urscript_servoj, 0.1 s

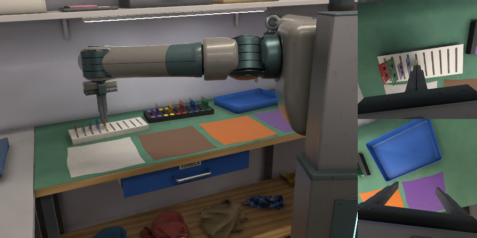R joints 91 8 -83 74 -91 97 -114, 669 29 160, 0 0 -100, 0 -100 0, 128. L joints 65 89 -71 77 91 -84 15, 435 770 64, 0 0 -100, 45 -89 0, 1. Torso joints 653. Base. Camera -877 389 534, 94 5 -34, 4 -100 -4
servoj([1.5849, 0.1364, -1.4427, 1.2877, -1.5948, 1.6988, -1.9906]) # right
rq_move(0) # right
servoj([1.1282, 1.5499, -1.2342, 1.3491, 1.5827, -1.4647, 0.2680]) # left
rq_move(254) # left
set_torso([0.653])
set_base([0.000, 0.000, 0.0000])

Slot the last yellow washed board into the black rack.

servoj([1.1345, 1.5533, -1.2273, 1.3542, 1.5801, -1.4776, 0.2704]) # left
